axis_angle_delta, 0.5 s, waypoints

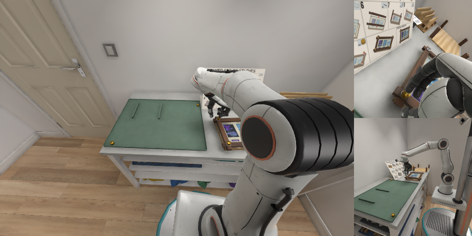R 591 5 99, 0 -1 -100, 29 -96 0, 31, tips 21 41 177, 34 93 178, 9 93 178, -14 57 94, -30 55 85. Base. Camera 22 168 609, 70 10 -71, 15 -99 0

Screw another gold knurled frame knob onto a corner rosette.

position: -5.2 13.2 0.6; rotation: 0.01 0.00 1.00 32.7; gripper: 3.2; thumb: 0.0 -0.1 0.0; index: 0.0 0.1 0.0; middle: 0.0 0.1 0.0; ring: 0.0 0.0 0.0; little: 0.0 0.0 0.0
base: 0.0 0.1 0.0
